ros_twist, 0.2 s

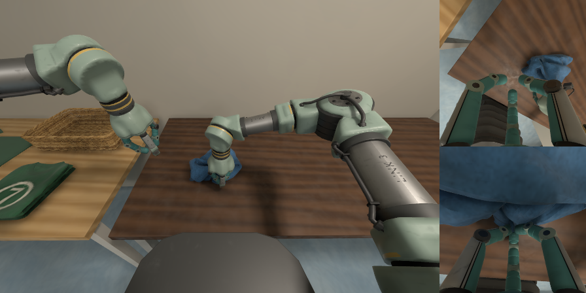R 459 -2 816, 0 0 -100, -38 -92 0, 1, tips 0 -8 146, 10 6 143, -4 5 147. L 449 209 1000, 20 -9 -98, 94 -27 22, 24, tips 0 20 147, 18 -10 147, -17 -10 147. Base. Head 0 40. Camera 110 1 1293, 76 0 -65, 0 -100 0

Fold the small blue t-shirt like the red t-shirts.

right_twist: {linear: {x: 0.004, y: 0.000, z: 0.000}, angular: {x: 0.00, y: 0.00, z: 0.00}}
right_gripper: {position: 0.040}
right_thumb: {thumb_x: 0.000, thumb_y: 0.000, thumb_z: 0.000}
right_index: {index_x: 0.000, index_y: 0.000, index_z: 0.000}
right_middle: {middle_x: 0.000, middle_y: 0.000, middle_z: 0.000}
left_twist: {linear: {x: 0.000, y: 0.000, z: 0.000}, angular: {x: 0.00, y: 0.00, z: 0.00}}
left_gripper: {position: 0.024}
left_thumb: {thumb_x: 0.000, thumb_y: 0.000, thumb_z: 0.000}
left_index: {index_x: 0.000, index_y: 0.000, index_z: 0.000}
left_middle: {middle_x: 0.000, middle_y: 0.000, middle_z: 0.000}
cmd_vel: {linear: {x: 0.000, y: 0.000}, angular: {z: 0.00}}
head: {pan: 0.00, tilt: 0.00}
